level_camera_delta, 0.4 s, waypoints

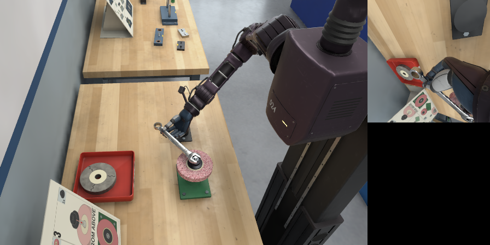R -33 812 765, -76 -3 -65, -4 100 0, 0, tips 12 33 104, 16 46 105, 2 46 105, -11 45 102, -23 43 91. Base. Camera 940, 4 71 71, 100 -5 0

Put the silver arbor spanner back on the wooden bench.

R498502497500494499500t503531482i500481490m501491495r501495498l500499500 B500500500
